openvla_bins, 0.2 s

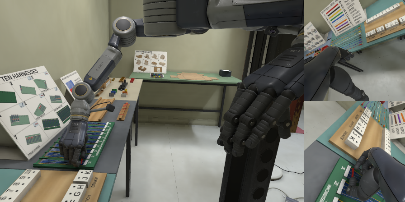R -238 206 692, -4 96 29, -2 29 -96, 12, tips 17 27 106, 18 64 108, 6 43 72, -10 40 64, -22 39 58. L 163 54 324, -4 96 28, 94 -6 33, 96, tips 15 12 123, 21 -106 124, 4 -106 125, -13 -107 122, -28 -104 102. Base. Camera 411, 4 -96 -28

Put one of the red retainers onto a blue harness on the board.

128 128 128 128 130 128 29 128 128 128 128 128 128 128 128 128 128 128 128 128 128 128 128 128 128 128 128 128 255 128 128 128 128 128 128 128 128 128 128 128 128 128 128 128 128 128 128
